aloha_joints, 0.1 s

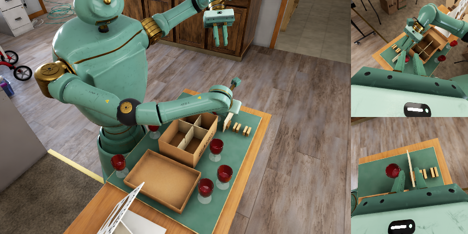R joints 91 -10 -66 42 -106 85 -80, 579 179 135, -12 68 -72, 98 18 0, 26. L joints 152 81 -107 122 -86 74 -20, 466 267 345, 54 -54 -64, -71 -71 0, 20. Torso joints 244. Base. Camera 868 -468 759, -48 53 -70, 77 64 -4
[2.653, 1.411, -1.868, 2.132, -1.502, 1.293, -0.355, 0.18, 1.587, -0.180, -1.155, 0.737, -1.854, 1.479, -1.391, 0.24, 0.244, 0.000, 0.000, 0.000]

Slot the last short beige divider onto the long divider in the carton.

[2.653, 1.411, -1.868, 2.131, -1.502, 1.293, -0.356, 0.18, 1.572, -0.197, -1.160, 0.715, -1.854, 1.461, -1.401, 0.24, 0.244, 0.000, 0.000, 0.000]
